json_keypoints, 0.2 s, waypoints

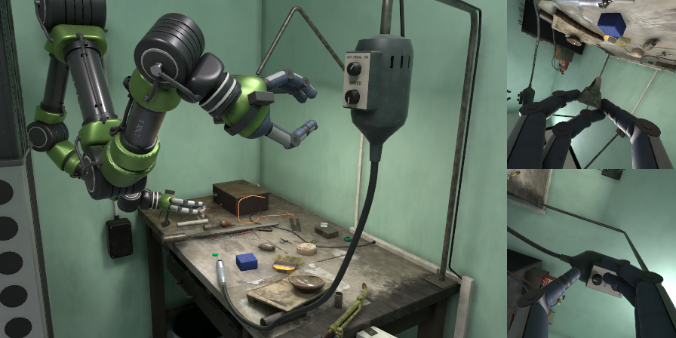R 412 -656 569, 97 24 -10, -1 40 92, 31, tips 0 -25 145, 12 23 146, -12 23 146. L 412 34 177, 72 -69 -3, 66 70 -27, 6, tips 0 19 145, 12 -23 145, -12 13 139. Base. Camera 82 -1252 645, 36 90 -25, 93 -37 1
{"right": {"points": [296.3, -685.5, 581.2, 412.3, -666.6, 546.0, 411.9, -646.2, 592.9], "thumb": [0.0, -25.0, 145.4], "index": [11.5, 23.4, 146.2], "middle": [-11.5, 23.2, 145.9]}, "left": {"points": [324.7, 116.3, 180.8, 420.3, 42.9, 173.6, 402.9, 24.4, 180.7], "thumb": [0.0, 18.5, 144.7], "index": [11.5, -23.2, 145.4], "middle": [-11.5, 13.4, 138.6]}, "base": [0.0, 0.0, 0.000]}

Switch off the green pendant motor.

{"right": {"points": [316.0, -709.8, 626.2, 435.7, -699.7, 600.9, 433.8, -684.7, 649.9], "thumb": [0.0, -24.5, 145.4], "index": [11.5, 22.8, 146.1]}, "left": {"points": [324.8, 116.3, 180.8, 418.2, 40.6, 174.4, 405.0, 26.5, 179.8], "thumb": [0.0, -5.9, 133.7], "index": [11.5, 10.8, 128.8], "middle": [-11.5, 19.8, 133.9]}, "base": [0.0, 0.1, 0.000]}
